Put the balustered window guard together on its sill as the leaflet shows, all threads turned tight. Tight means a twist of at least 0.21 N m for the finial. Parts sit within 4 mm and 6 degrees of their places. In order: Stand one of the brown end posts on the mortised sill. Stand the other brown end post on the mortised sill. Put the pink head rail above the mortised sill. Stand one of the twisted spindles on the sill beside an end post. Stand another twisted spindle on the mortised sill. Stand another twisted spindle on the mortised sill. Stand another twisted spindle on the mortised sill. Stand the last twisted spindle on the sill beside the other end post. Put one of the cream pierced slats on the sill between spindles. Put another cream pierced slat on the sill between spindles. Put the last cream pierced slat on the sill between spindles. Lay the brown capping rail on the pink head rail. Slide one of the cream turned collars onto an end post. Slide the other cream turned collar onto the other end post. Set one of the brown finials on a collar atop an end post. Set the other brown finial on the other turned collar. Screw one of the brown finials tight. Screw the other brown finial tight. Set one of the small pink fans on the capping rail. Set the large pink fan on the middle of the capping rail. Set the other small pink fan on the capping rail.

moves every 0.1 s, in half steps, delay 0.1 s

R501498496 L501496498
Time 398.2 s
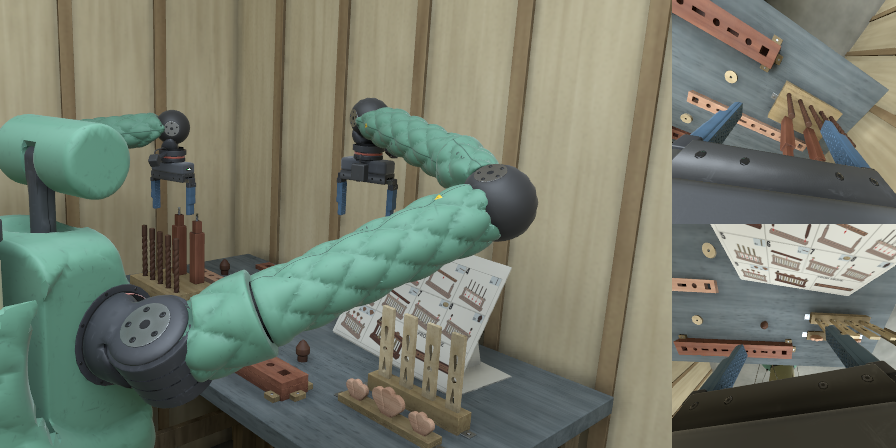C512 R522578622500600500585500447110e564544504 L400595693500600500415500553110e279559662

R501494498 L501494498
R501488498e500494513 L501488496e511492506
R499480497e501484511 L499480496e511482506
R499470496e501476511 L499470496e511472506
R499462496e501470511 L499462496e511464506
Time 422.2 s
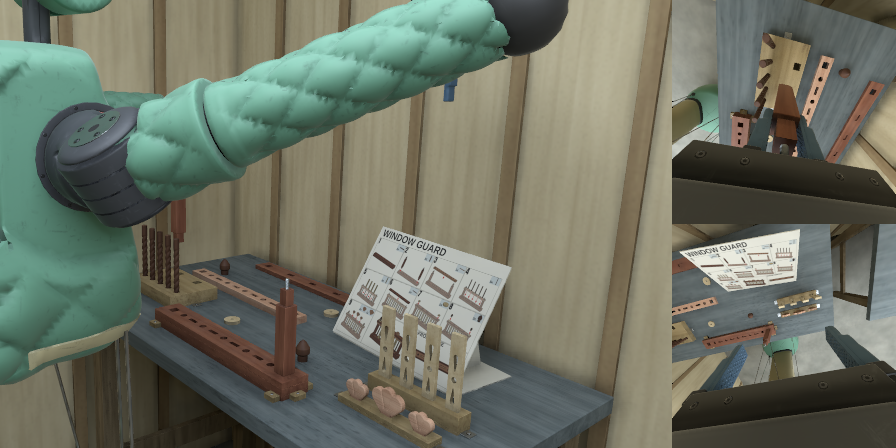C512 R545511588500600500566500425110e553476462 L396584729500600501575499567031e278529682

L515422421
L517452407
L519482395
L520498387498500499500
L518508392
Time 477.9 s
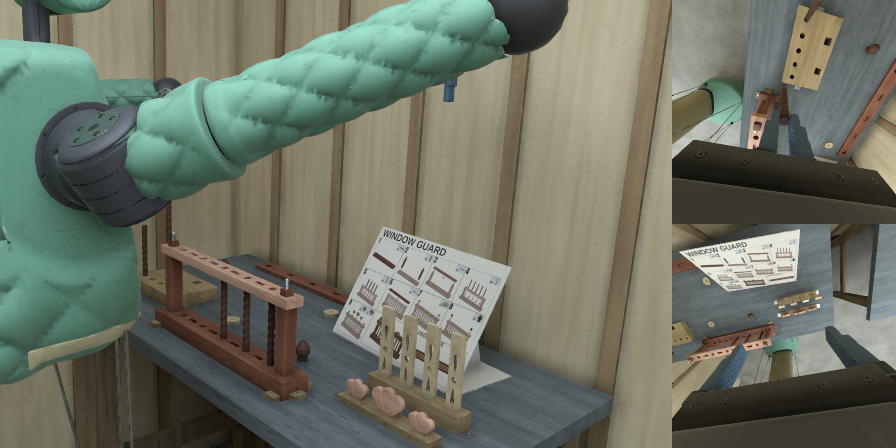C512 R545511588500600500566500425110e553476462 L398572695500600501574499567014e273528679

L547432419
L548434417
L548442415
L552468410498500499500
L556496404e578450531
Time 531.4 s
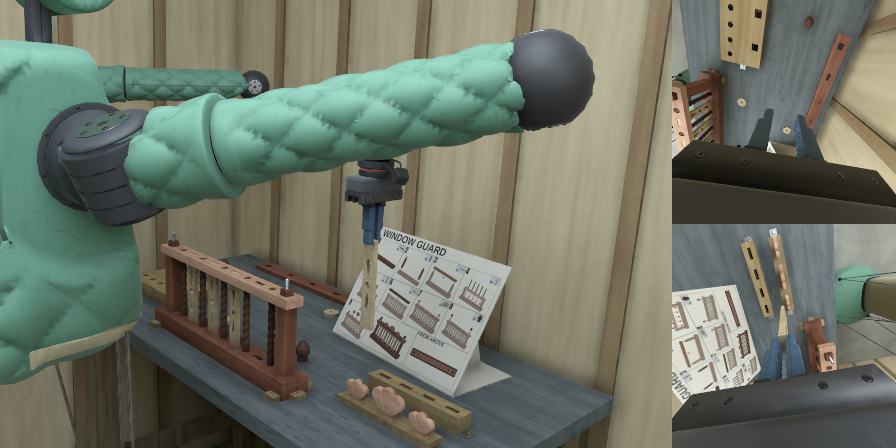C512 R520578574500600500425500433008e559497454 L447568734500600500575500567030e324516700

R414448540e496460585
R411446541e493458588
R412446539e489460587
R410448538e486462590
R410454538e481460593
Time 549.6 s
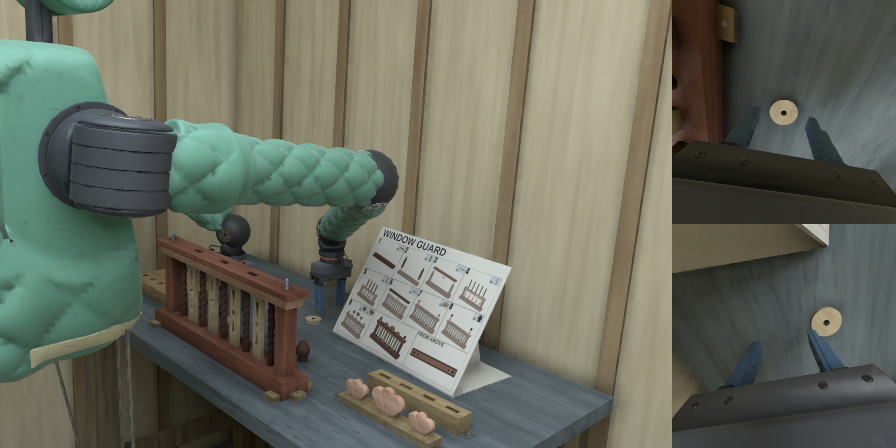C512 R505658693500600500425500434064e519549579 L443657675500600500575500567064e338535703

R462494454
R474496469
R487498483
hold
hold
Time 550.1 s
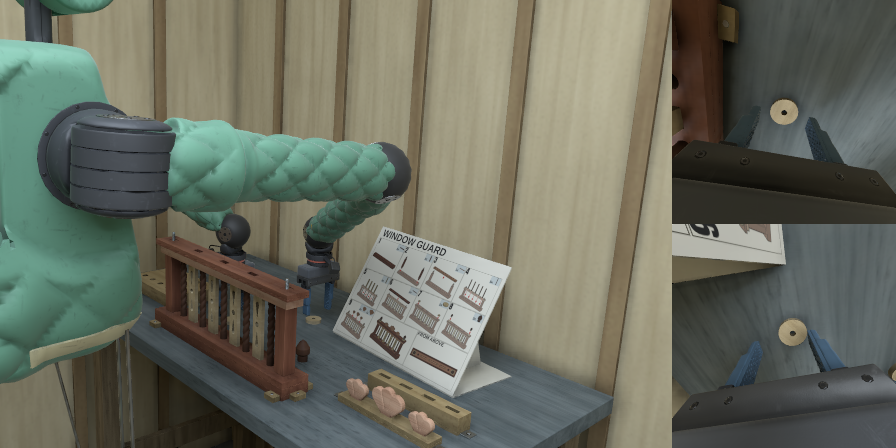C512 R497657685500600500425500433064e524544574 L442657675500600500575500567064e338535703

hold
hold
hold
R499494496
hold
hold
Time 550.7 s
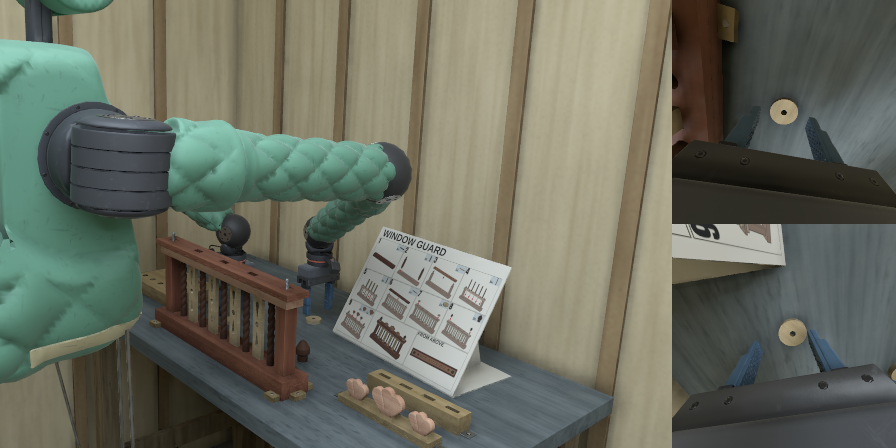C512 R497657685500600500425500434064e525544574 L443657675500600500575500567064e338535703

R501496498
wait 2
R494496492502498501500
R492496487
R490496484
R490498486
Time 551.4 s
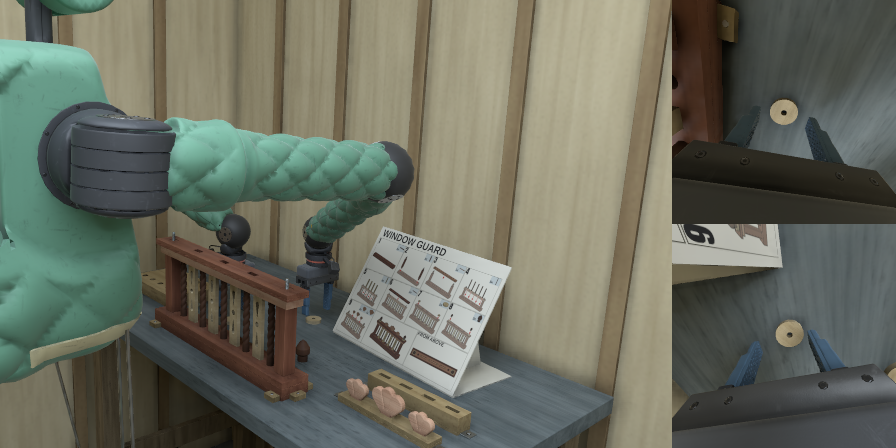C512 R496657684500600500426500433064e525544573 L443657675500600500575500567064e338535703

R492498491
hold
hold
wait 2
R499506496 L501508496
R499518496 L501520496
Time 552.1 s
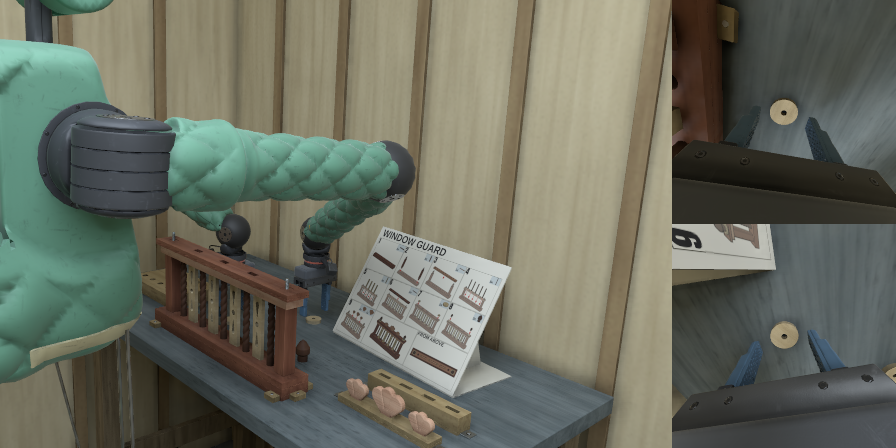C512 R495657683500600500426500433064e526543573 L443657675500600500575500567064e338535703

R499526497 L501526498
R499522497e477526520 L501522498
R499512497e480518517 L499512497
Re486520510
hold
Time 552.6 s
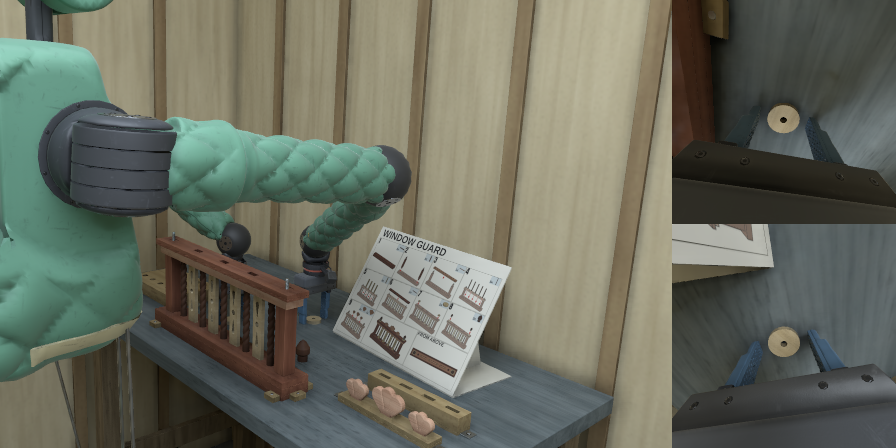C512 R495663683500600500426500433064e524546574 L443663675500600500575500567064e340538703

R501494496
hold
R501498496500502500460 L501498498500500500460
R501498498500502500460 L499498497500500500460
R499496497500500500460 L499498497500500500460
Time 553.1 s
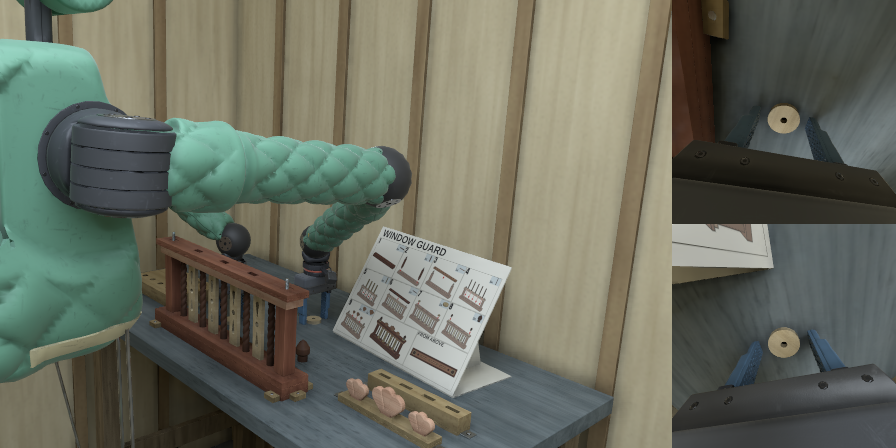C512 R495663682500600500425500433064e525546574 L443663675500600500575500567064e340538703

R499496497501500498460 L499496497500500500460
R499496496501500498490 L501496498500500500490
R499496496500500500490 L501496496500500500490
R501490496500500500490 L499490496500500500490
R501478496 L499476497
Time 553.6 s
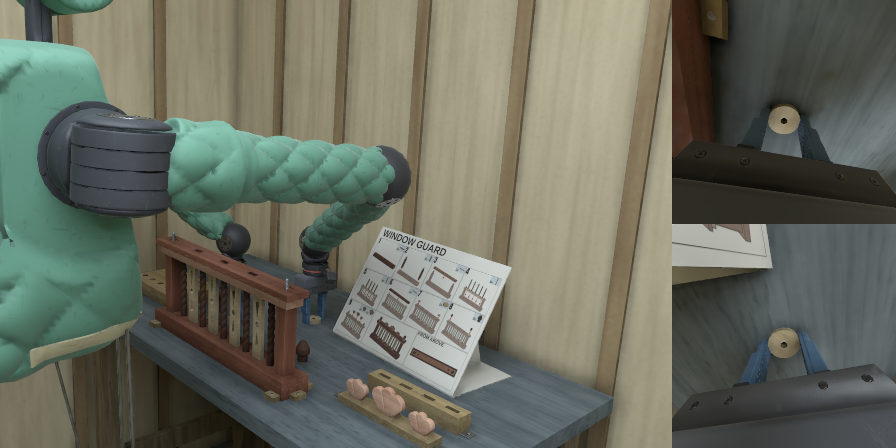C512 R495663682500600500425500433040e524546574 L443663675500600499575500567040e340538703

R497462484 L495454496
R493448462 L487426494e477472499
R492436441 L480406491
R491432424 L476392490e458462493
R490432415 L473386491e454458492
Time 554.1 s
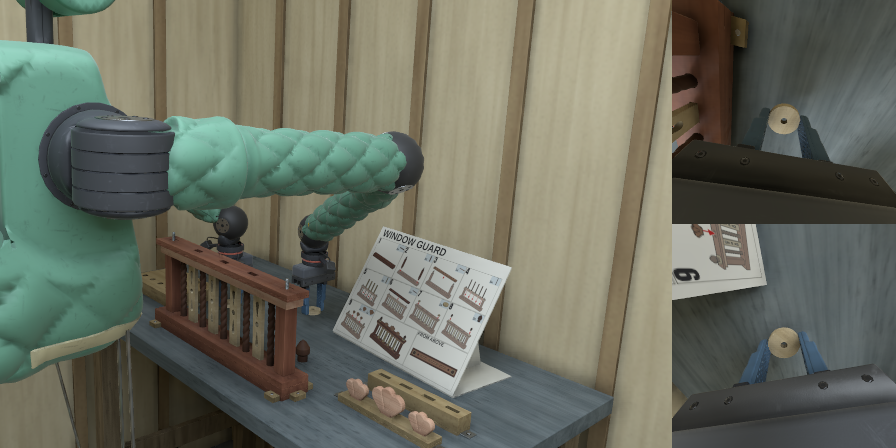C512 R494653676501600501425501433040e531537568 L441649675501600500575500567040e333532702

R488436412 L473390491e457462490
R490434413 L473388491
R488434412497500501500 L473388491
R488434412 L467390492
R488434412 L461392490e451478482
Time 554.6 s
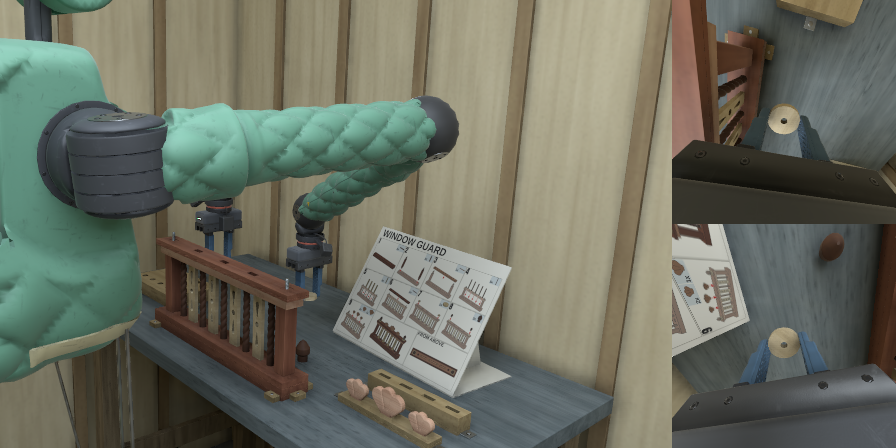C512 R491635653501600501425501433040e542520553 L433619673501600500575500567040e316522699

R488432412 L446400485e436486477
R488432412 L431412480e423496471
R488434412e520456443 L421426479
R488436412e519456441 L421440479
R488434412e518458438 L432452482
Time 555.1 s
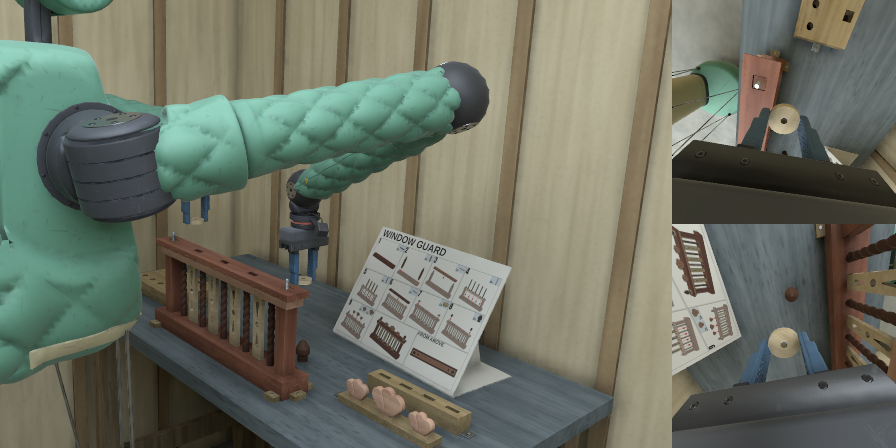C512 R488618630501600501426501433040e550505535 L418594669501600500575499567040e294520690

R490436415e516462438 L456468488
R490438413e514464435 L479482493
R491440411e513466433 L493494496
R490440407e511466428 L499498497
R488444406e508470429
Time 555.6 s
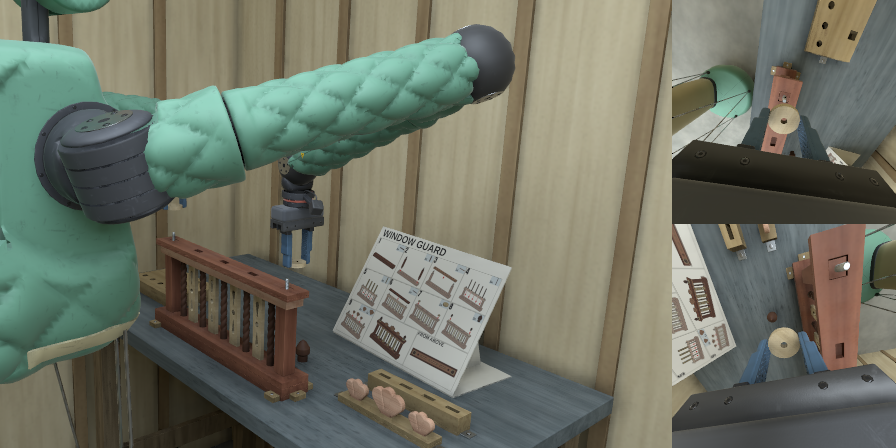C512 R485600605501600501425501433040e555490511 L407587667500600500575500567040e282524685

R485446409e508474429
R486450418e507480433
R492462434e502486448
R495476456e502492469
R497486476
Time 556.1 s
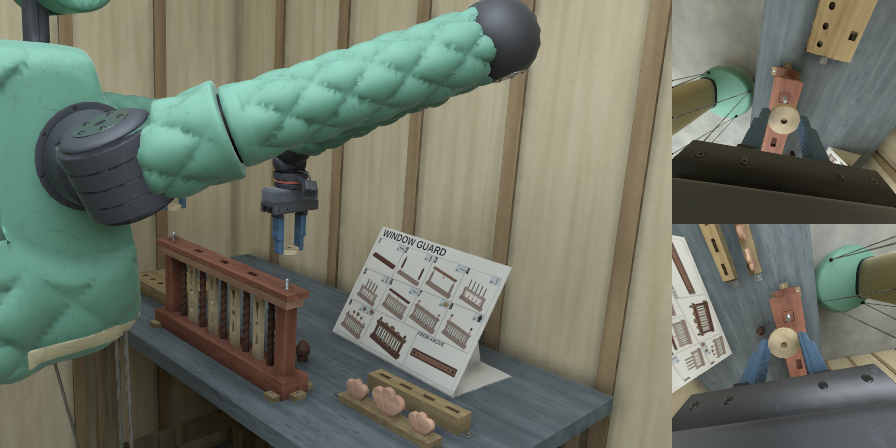C512 R482589585501600500426501433040e556484495 L406587667500600500575500567040e281524684

hold
hold
hold
R499496496
hold
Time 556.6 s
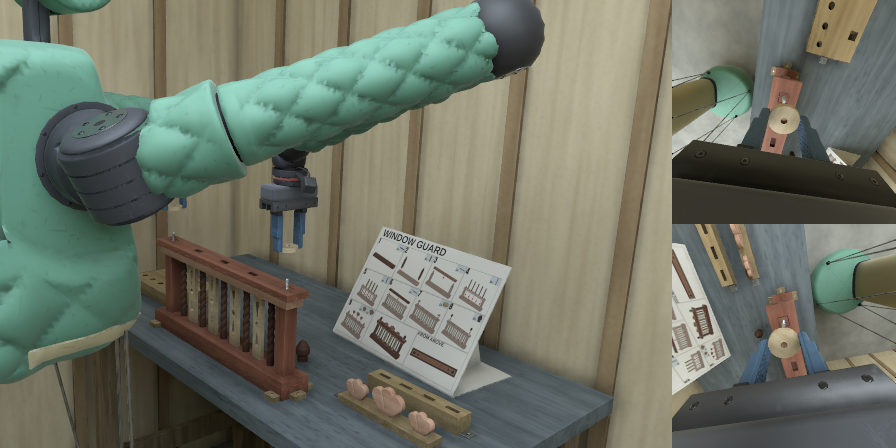C512 R482587583500600500425500433040e556483492 L407587667500600499575500567040e282524685

hold
L499496496
hold
hold
R501508498 L499506497
R503520497499500502500 L498518499
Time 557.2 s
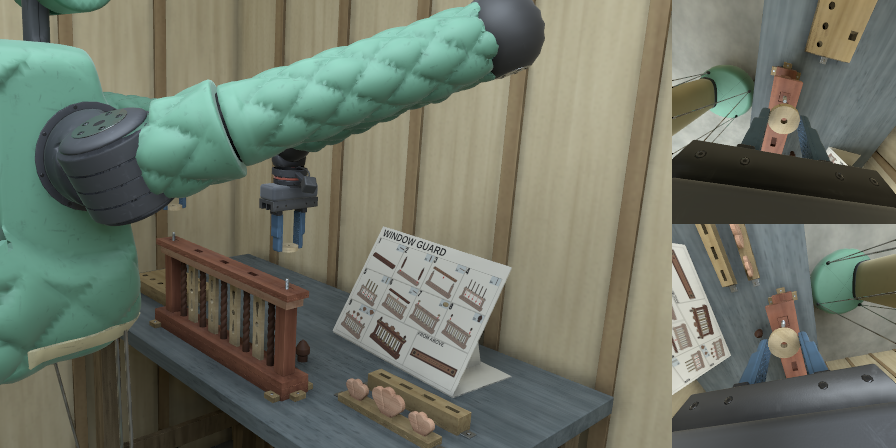C512 R482587582500600500425500433040e556483492 L407587667500600500575500567040e282524684

R503538497 L500538500
R501552496e509532526 L501550498502500501500
R499552497e505528529 L501550496
R499542497 L499542496
R499528496 L499528496
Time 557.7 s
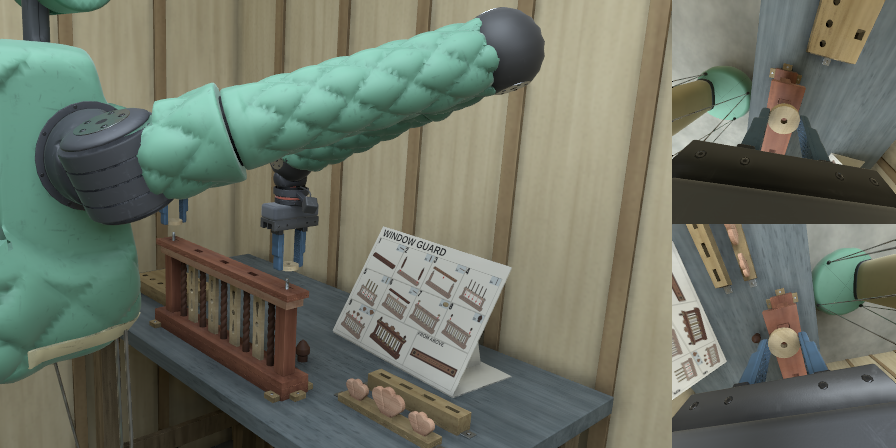C512 R483599583499600499425499433040e558490497 L407599667500600500575500567040e283526685

R499518496 L499516496
R497516495 L499514496
R499518496 L499516497
R501520498 L501518498
R499518497 L501516498
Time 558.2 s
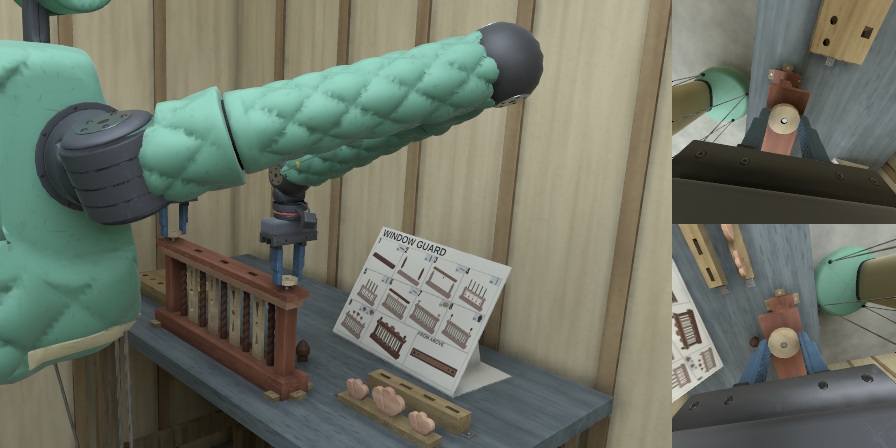C512 R482605582500600499425499433040e558494499 L406605667500600500575500567040e284527686

R499510497 L499510497
hold
hold
hold
R501498496500500500516 L499498496500500500516
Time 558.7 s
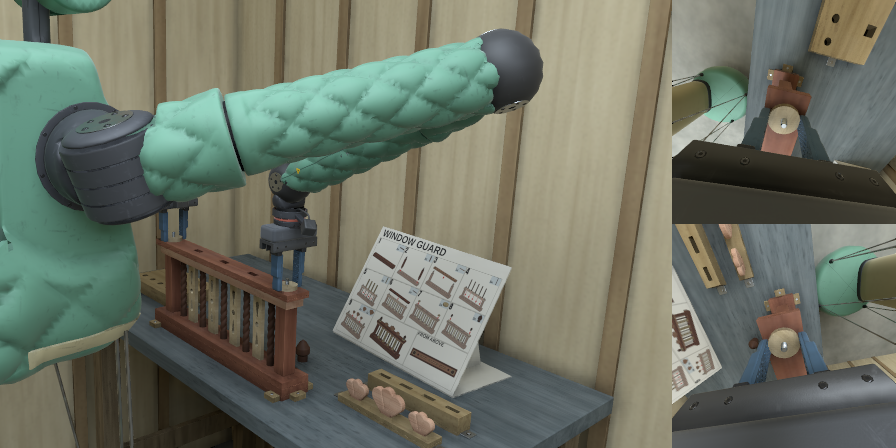C512 R482607582500600499426499433040e559495500 L407607667500600500575500567040e284528686

hold
hold
R499498497
R499496497 L501494498
R499486497 L501482498
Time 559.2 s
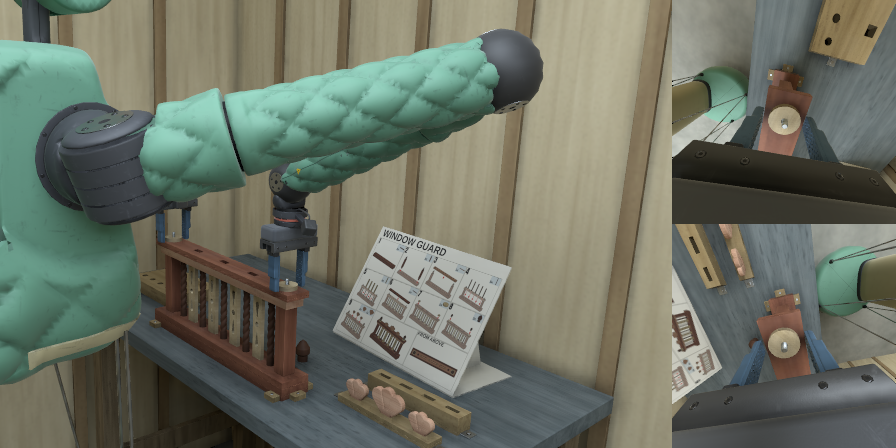C512 R483607582500600499426499433056e559495499 L406607667500600500575500567056e284528686

R501470498e494484500 L500468500
R502450507502494501500e490474497 L501448509500496500500
R503442518502484501500e489472501 L502438526500492500500
R507458536500474500500e492486518 L508460559500484500500
R511484550500466500497e494504538 L513496590500474500500
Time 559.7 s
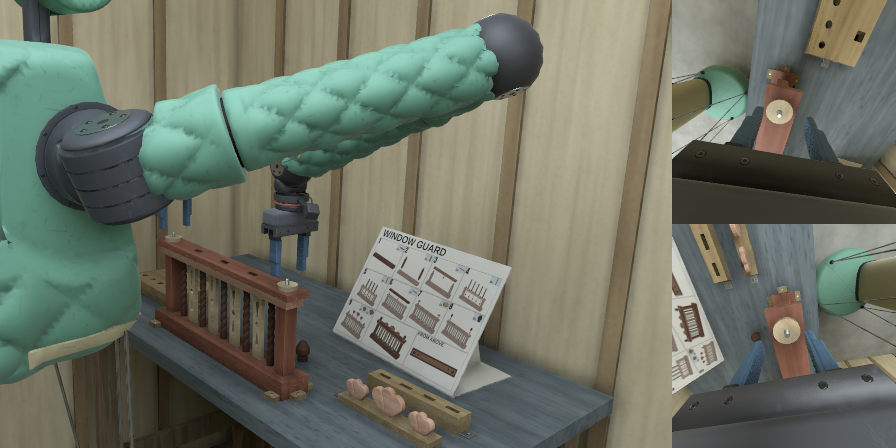C512 R483598585499600500429500429056e557489498 L407598670500600500573500569056e282526685

R513500557500464500500 L515522604500472500500
R513504557500462500500 L515536604500472500497
R513512552503462499500 L513544597502472501497e538492519
R513522552503462499500 L512546592502474501500
R511542550502464501500e496538558 L512546592503474499500
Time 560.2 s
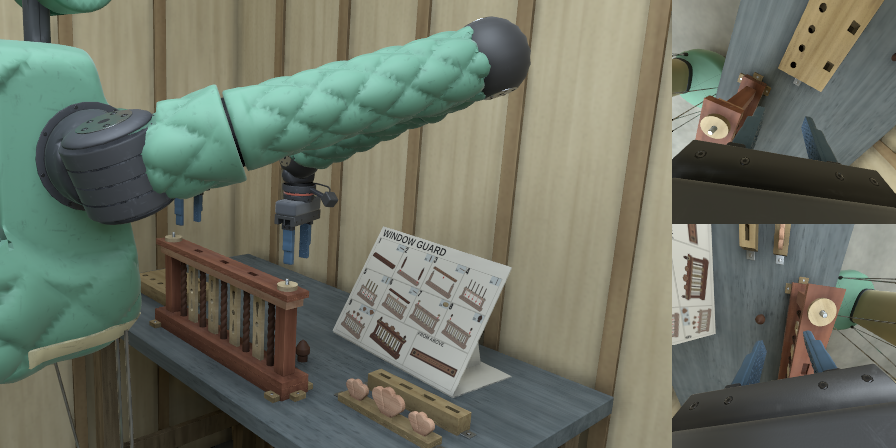C512 R486598600500600499457499410053e556491507 L411604697500600499553501585053e286525687

R511560550500464500500 L511548590503474499500
R510580547500466500500 L512550592502474501500
R511594545503468499500 L514554595502474501500
R511596539503472499500e494568559 L514552595502474501500
R508594534502474501500e490564558 L512548592503474499500
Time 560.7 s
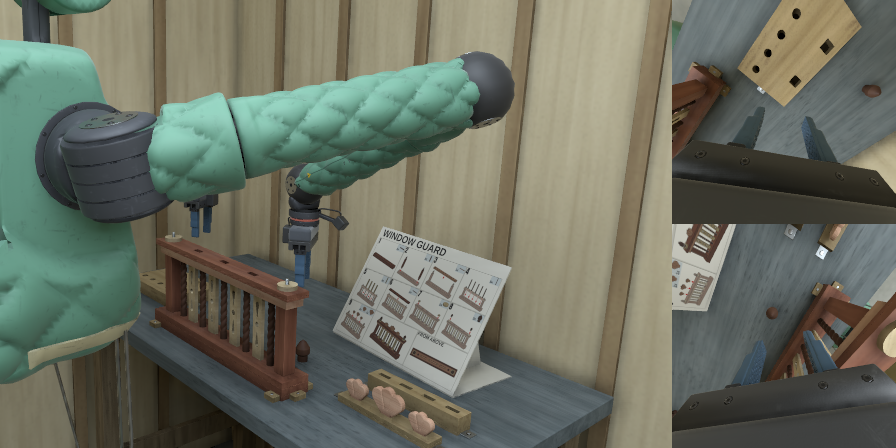C512 R489617614500600499489499401053e555505522 L414618723500600499531501595053e297525692

R505586523502482501500 L513546590503474499500
R501582509503490499500 L511550592503474499500
R500572500 L512550592502474501500e586516527
R499564497 L512548592500474500500e587514524
R501550496 L514548593503474499500
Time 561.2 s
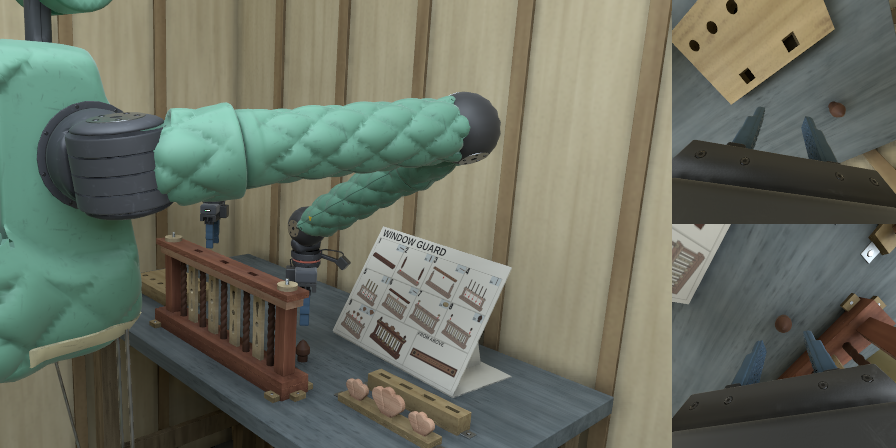C512 R491641620500600500503500400053e554519532 L418633749500600499507501600053e312527698

R499534496 L512548592503474499500
R501512498 L513542584502476501500
R499504497500500500500 L508538572502480501500
L507528551503486499500
L503516530503490499500e557522506
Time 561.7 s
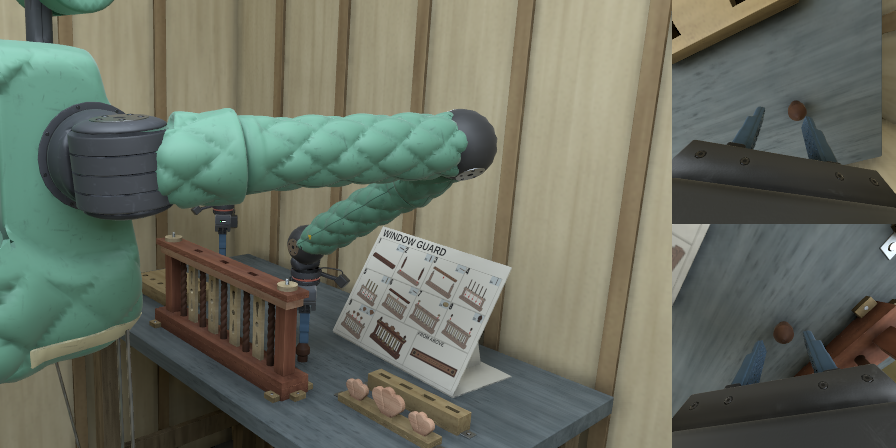C512 R491649620500600500503500400053e554525534 L421646774500600499484501599053e331534702

L503504511e543512503
R499496496 Le533512502
hold
hold
hold
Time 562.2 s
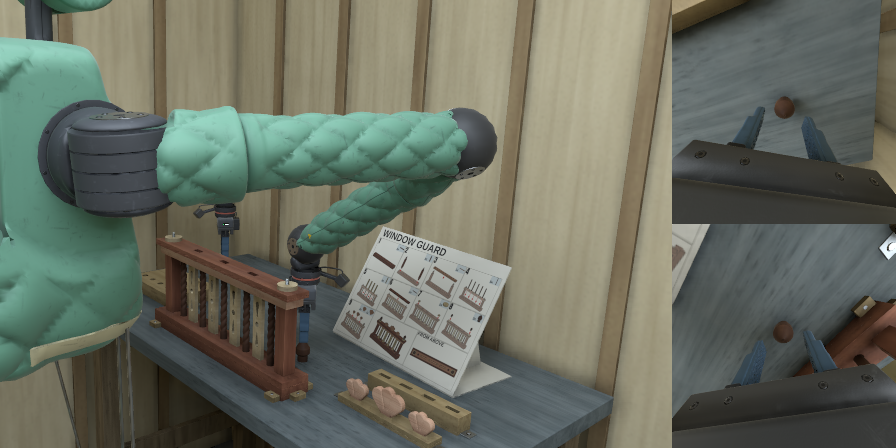C512 R491649620500600500503500400053e553524534 L422648778501600500480500598053e335535702

hold
R501498498 L501494498
R500498500
hold
R499498497 L499496497
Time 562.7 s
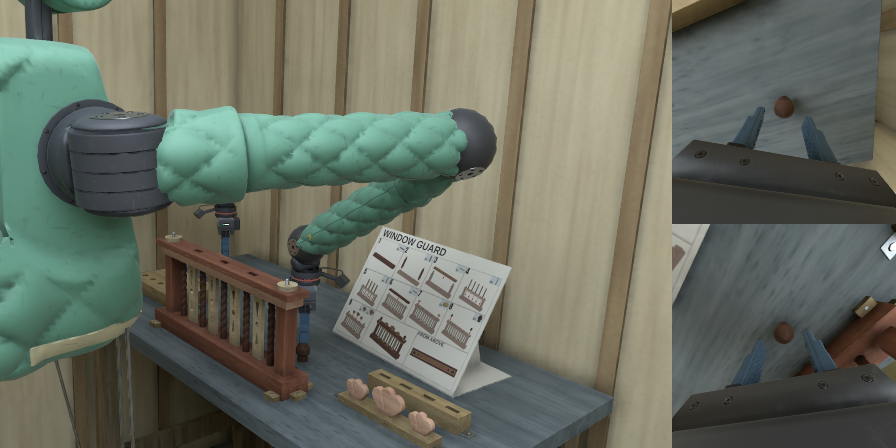C512 R491649621500600500503500400053e553525534 L422649778500600500480500598053e335535702

hold
hold
R499510497 L499508497
R499522496 L499522497
R499534496 L499534497499498502500
R499538497 L499536497
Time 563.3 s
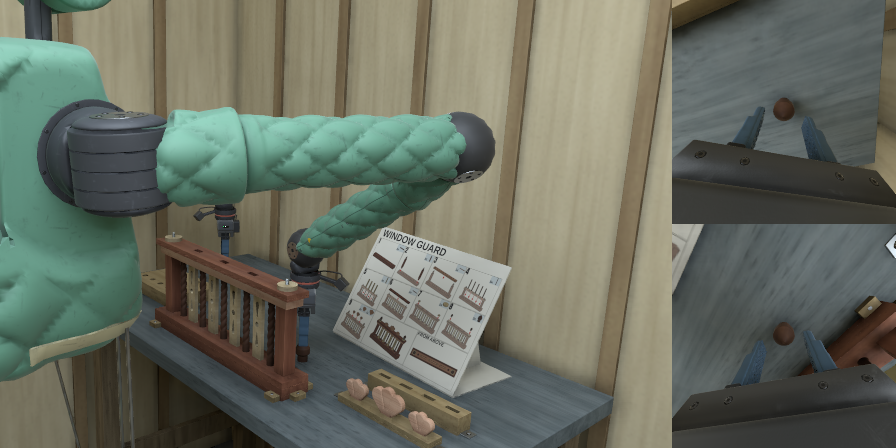C512 R491652620500600500503500400053e553527534 L422652778500600500480500598053e336537703

R499536497 L499534497
R499528497e493528515 L499524497
R499512497e493514515 L499508496e533522502
Le529516501
hold
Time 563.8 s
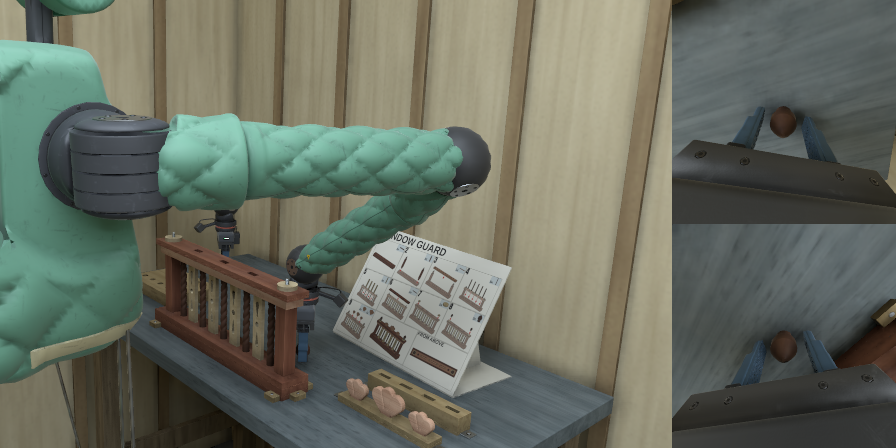C512 R490661620500600500503500400053e552532537 L422661778500600499479501598053e339542703

L499496497
hold
R501498498500500500460 L501496498500500500460
R501498498500500500460 L499496496500500500460
R499498497500500500460 L499496496502500501460
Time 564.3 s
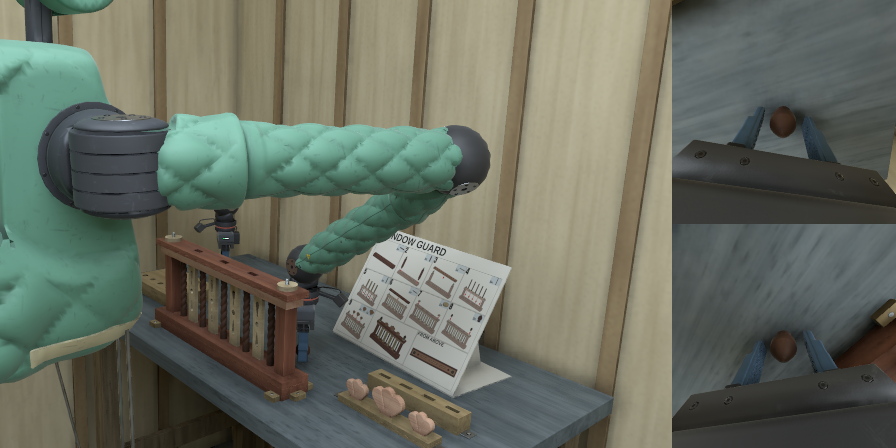C512 R490660620500600500503500400053e552532537 L422660779500600499479501598053e340542703

R499496497500500500460 L499494497502500501466
R499496496500500500468 L499494497
hold
R501492498 L499488496
R501480498 L499476496
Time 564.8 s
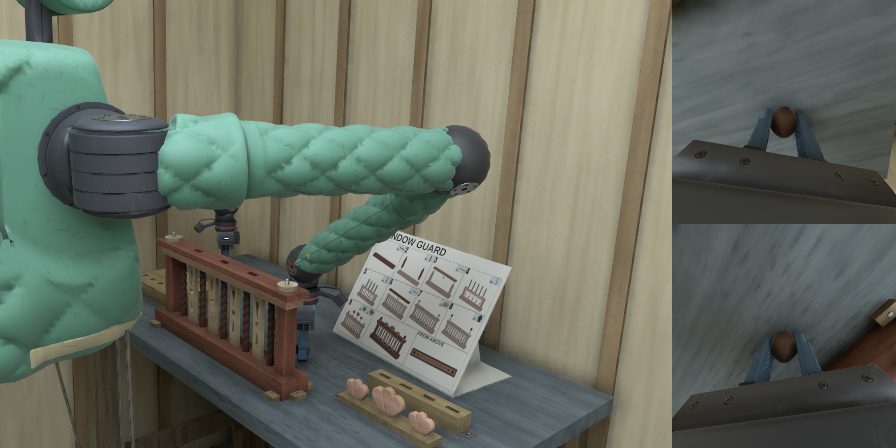C512 R490660620500600500503500400031e552532537 L422660778500600500479500598031e339542703

R499460497 L496460480500494500500
R499436497 L493446456500484500500e482472498
R499414497 L488438431500474500500
R499402497 L488436414500468500500
R499400491500498500500e500448485 L486442405498466499500
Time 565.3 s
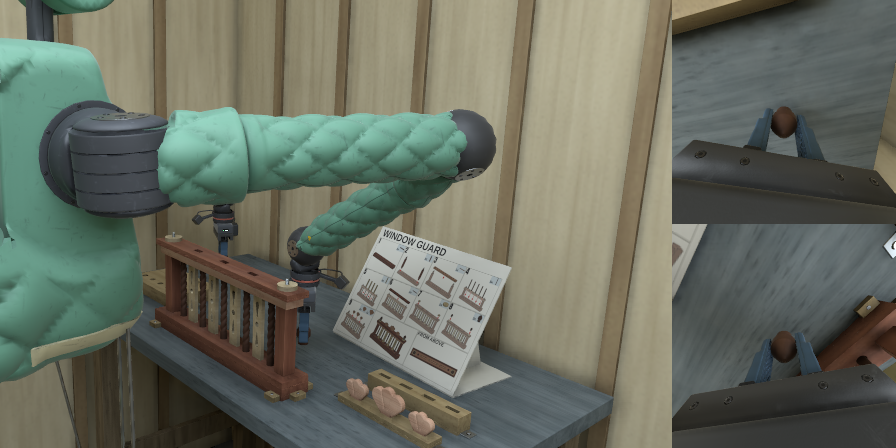C512 R491647621500600500503500400031e553523534 L421650770500600501468499595031e330534702

R496396486500494500500e500440481 L487440403498466499500e444498491
R494402473499488502500 L486440405497464501500
R492406460499482502500 L486440405497464501500
R491408449500478500500 L489438404498464499500
R489410444498476499500e503448457 L487438401500464500500
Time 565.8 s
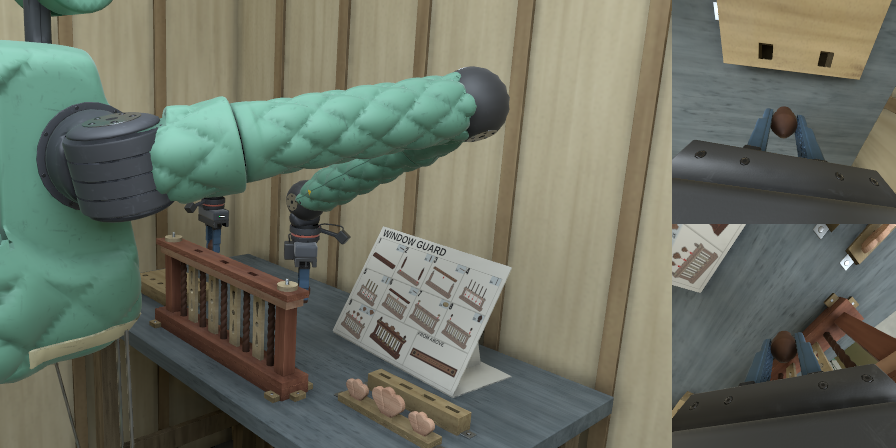C512 R489621615500600500512500401031e555507523 L417635745500600500439500580031e310529697

R487410441498474499500e502448454 L486438401499464502500
R487414441500472500500e504460449 L486440405497464501500
R487424437500470500500e504466447 L487440401498462499500
R485444430497468501500e503474451 L489440404498464499500
R484462426497466501500 L489438404498464499500
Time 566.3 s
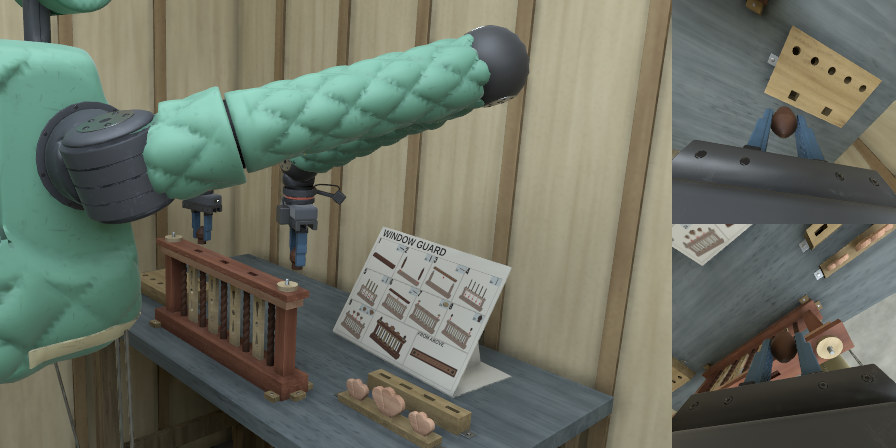C512 R486598600500600501536501407031e557493507 L414619719500600501416500555031e295527691

R485478428500468500500 L487440403497464501500
R487486441500472500500 L487440403499464502500
R491492457498480499500 L487440401499464502500
R495496477498470499500 L487442403498464499500
R499498491500440500500e502508501 L487440403498464499500e491490495
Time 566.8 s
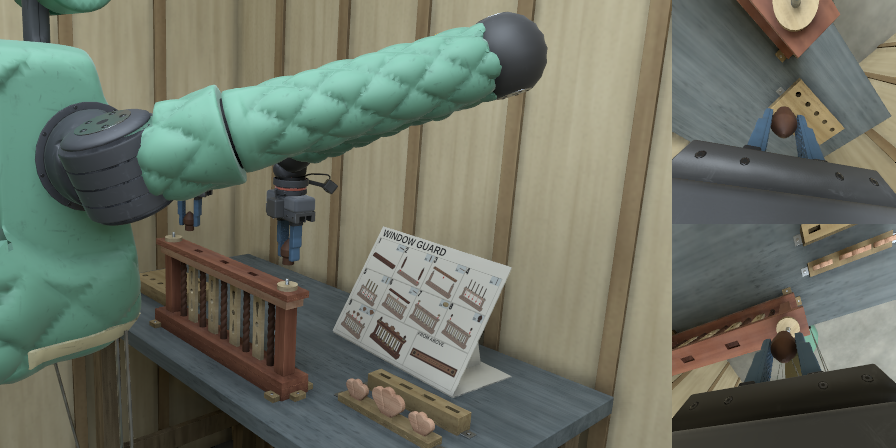C512 R482592583500600500562500422031e558490494 L410602691500600501402500521031e284527686

R499500496500418500500e503510503 L486450405497466501500e499488497
R501498496500410500500 L489464408499466502500e503490503
R501498498500412500500 L490480425500472500500
R501498498500410500500e504514506 L494488448498480499500
R499498497500412500500 L497494472497472501500
